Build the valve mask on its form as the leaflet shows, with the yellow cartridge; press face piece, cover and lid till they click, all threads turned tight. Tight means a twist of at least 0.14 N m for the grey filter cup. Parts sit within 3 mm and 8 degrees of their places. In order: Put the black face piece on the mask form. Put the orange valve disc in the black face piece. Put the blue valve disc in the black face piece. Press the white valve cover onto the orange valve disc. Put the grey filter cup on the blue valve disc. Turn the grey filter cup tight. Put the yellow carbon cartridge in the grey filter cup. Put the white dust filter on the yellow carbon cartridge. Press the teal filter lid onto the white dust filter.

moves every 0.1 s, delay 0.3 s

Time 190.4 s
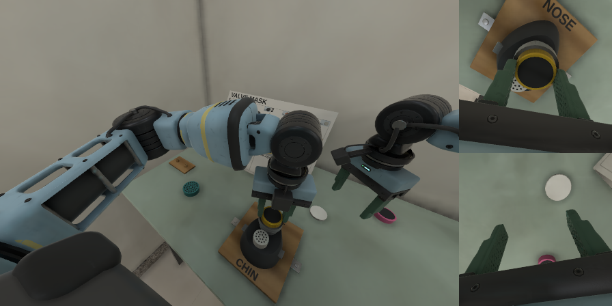C536 R577581307500600500475500597073e609517238 L529588299500600500597500476046e456543323

hold
R500500500500500500493 L500500500501500500517
hold
L500500500500500500500
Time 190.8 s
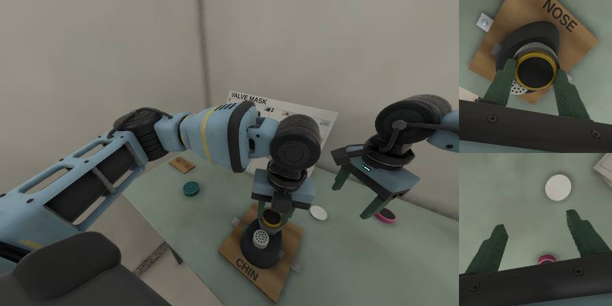C536 R577581307500600500475500597073e609517238 L529589299500600500597500476046e456544323

hold
R500503502500496500500 L500497500
R498510505500490500500 L500492500
R497517508500482500500 L497484504
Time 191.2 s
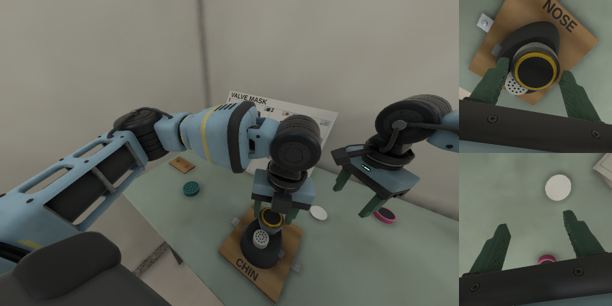C536 R577581307500600500475500597066e609517238 L529589299500600500597500476063e456544323

R496522511500475500500 L491477509
R495526513500468500500 L484473517e481484502
R494528515500463500500 L477472523e472476502
R495528514500464500500 L472472528e466474500
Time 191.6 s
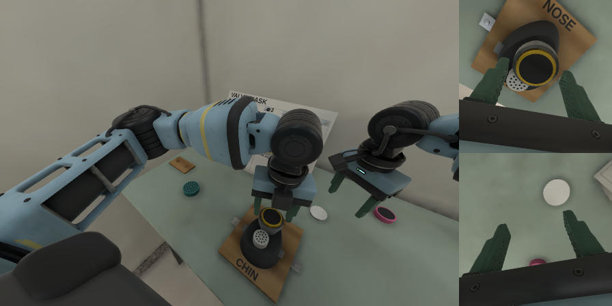C536 R576585309500600500461500592066e608520240 L529586300500600500597500476063e455542323

R496526512500468500500 L470475531e466482499
R497522510501474500500 L469478532e465486498
R497518507501481500500 L468481532e467485496
R499511504500488500500 L468482533500500500500e468488495
